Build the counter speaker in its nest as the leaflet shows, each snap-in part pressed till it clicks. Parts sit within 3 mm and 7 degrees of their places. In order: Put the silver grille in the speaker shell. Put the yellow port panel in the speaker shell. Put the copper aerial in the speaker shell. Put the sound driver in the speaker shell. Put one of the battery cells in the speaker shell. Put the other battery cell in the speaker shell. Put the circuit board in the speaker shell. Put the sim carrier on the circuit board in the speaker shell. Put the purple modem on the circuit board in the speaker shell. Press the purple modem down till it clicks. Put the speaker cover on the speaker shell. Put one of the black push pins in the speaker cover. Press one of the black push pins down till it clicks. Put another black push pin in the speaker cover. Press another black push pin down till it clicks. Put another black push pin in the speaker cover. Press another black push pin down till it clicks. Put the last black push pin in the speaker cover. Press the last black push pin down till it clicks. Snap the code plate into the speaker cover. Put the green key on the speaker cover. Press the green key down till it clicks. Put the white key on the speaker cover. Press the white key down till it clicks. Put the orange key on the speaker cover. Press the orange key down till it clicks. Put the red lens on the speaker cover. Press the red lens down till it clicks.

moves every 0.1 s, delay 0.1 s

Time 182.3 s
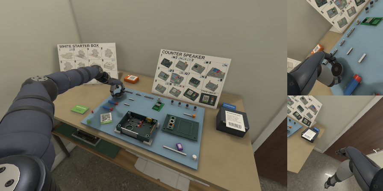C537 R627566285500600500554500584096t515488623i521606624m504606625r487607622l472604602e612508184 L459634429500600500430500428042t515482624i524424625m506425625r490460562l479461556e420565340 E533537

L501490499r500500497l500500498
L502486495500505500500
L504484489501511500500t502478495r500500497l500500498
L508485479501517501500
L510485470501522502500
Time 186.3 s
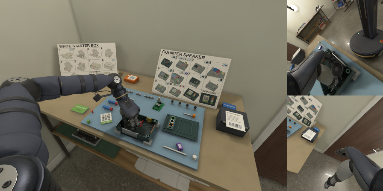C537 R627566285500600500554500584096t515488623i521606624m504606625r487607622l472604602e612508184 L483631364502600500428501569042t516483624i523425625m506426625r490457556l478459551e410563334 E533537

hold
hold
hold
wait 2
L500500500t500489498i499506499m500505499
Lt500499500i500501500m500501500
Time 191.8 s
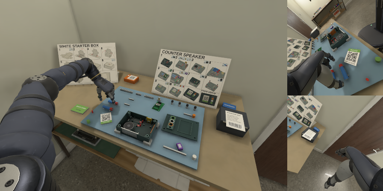C537 R627566285500600500554500584096t515488623i521606624m504606625r487607622l472604602e612508184 L449626403500600500409500541051t515498625i515408625m506456574r490460566l479461559e420564340 E533537

hold
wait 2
L498507498
L497514496500499500500
L498517497
L499516499
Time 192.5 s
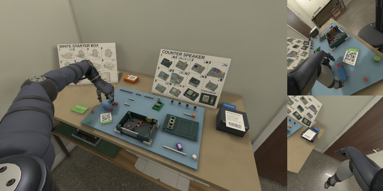C537 R627566285500600500554500584096t515488623i521606624m504606625r487607622l472604602e612508184 L448630401500600500408500540051t515498625i515408625m506456574r490460566l479461559e419566340 E533537

L501514499
L501510500
hold
hold
hold
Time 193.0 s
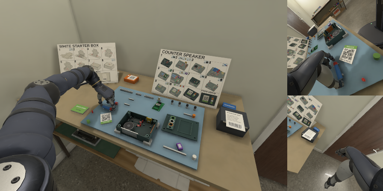C537 R627566285500600500554500584096t515488623i521606624m504606625r487607622l472604602e612508184 L448635401500600500408500540051t515498625i515408625m506456574r490460566l479461559e421568340 E533537

Lt500496500i500506500
hold
Lt500496500i500506500
Lt500496500i500506500
Lt500496500i500506500
Lt500501500i500501500
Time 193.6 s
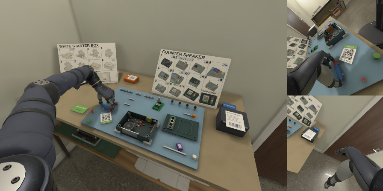C537 R627566285500600500554500584096t515488623i521606624m504606625r487607622l472604602e612508184 L448635401500600500408500540042t515494625i515416625m506456574r490460566l479461559e420568340 E533537

Lt500495500i500506500m500500499r500500499
Lt500488500i500511500m500500497r500500497l501499498
Lt501484499i501514499
Lm500500497r500500497l501500497
Lt501484499i501515498m500500497r500500497l500500498
Lt501485499m500500497r500500497l500500498
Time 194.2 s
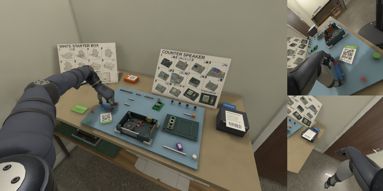C537 R627566285500600500554500584096t515488623i521606624m504606625r487607622l472604602e612508184 L448635401500600500408500540040t515492624i515417625m506456571r490460563l479461556e421568340 E533537

L500498500m500500497r500500497l500500498
L500493500t500485499m500500497r500500497l500499498
L502488498501500499500
L505484496503500498500m500500497r500499498l500499498
L512481491504500498500e479486490
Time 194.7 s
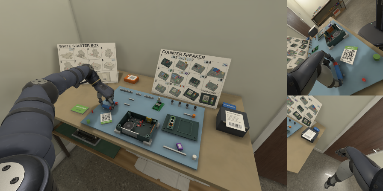C537 R627566285500600500554500584096t515488623i521606624m504606625r487607622l472604602e612508184 L449632401501600501408500540040t515492624i515418625m506456566r490460559l479460553e417566338 E533537

L522480485506500497500
L531482480507499495500m500499498r499499499l500499499
L536484476508499494500
L540486473509500493500
L541489472509500493500r500499499l500500499
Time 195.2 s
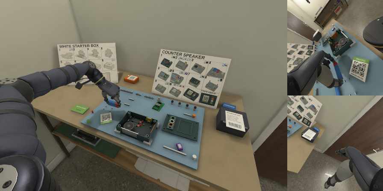C537 R627566285500600500554500584096t515488623i521606624m504606625r487607622l472604602e612508184 L464622392508599514408502540041t515492624i515418625m506455563r490459557l478458552e403562329 E533537

L541492472509499493500
L542495473509499493500
L539500475509500493500
L534505477509500493500
L524512484507500495500
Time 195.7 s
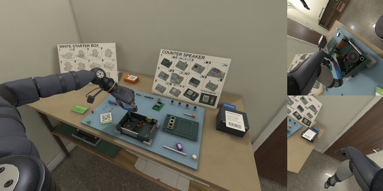C537 R627566285500600500554500584096t515488623i521606624m504606625r487607622l472604602e612508184 L487620378520593532408506540041t515492624i515418625m506455563r490458556l478458551e398562324 E533537

L510520492
L502521498e503501504
L500518500e503500503
L500510501e502500502
hold
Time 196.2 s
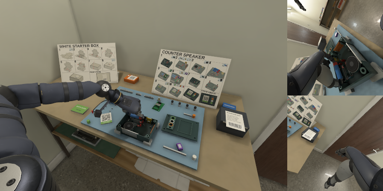C537 R627566285500600500554500584096t515488623i521606624m504606625r487607622l472604602e612508184 L492629375522591536409507540041t515492624i515418625m506455563r490458556l478458551e399563325 E533537

hold
hold
L500501500
hold
hold
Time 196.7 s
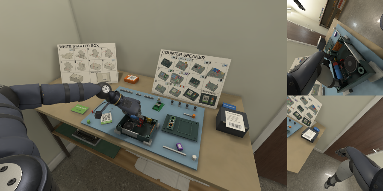C537 R627566285500600500554500584096t515488623i521606624m504606625r487607622l472604602e612508184 L492630375522591536409507540041t515492624i515418625m506455563r490458556l478458551e399563326 E533537

hold
L500499499500502499500
L500500499500504498500
L500503500
L500505500
L498503501
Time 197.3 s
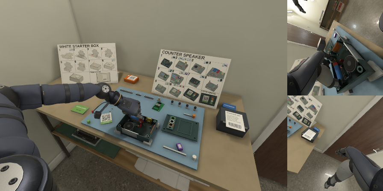C537 R627566285500600500554500584096t515488623i521606624m504606625r487607622l472604602e612508184 L492631375525590535410509543041t515492624i515418625m506455563r490458556l478458551e400564326 E533537

L497501501
L498502500502500503500t499485499i502515499r500499500
L500503500503500506500
L502502500502500505500
L502502500
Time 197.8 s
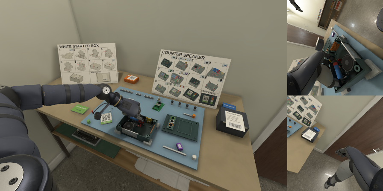C537 R627566285500600500554500584096t515488623i521606624m504606625r487607622l472604602e612508184 L491632375520591537410503543041t515492624i516417625m506455563r490457556l478458551e400564326 E533537

hold
hold
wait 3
Lt500493500i501508500
Lt500499500i500500501
Lt500502500i500499500
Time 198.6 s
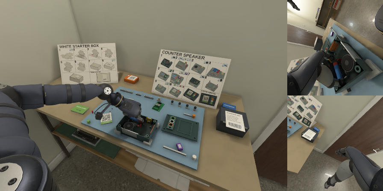C537 R627566285500600500554500584096t515488623i521606624m504606625r487607622l472604602e612508184 L491632375520591537410502543041t515492624i516417626m506455563r490457556l478458551e401564327 E533537

Lt500503500i500498500
Lt499504500i500497499
Lt499507500i500493500m500501503r500501502l500501501
L500501501t499508500m500501507r500500504l501503503
Lm500502507r500501504l501502505
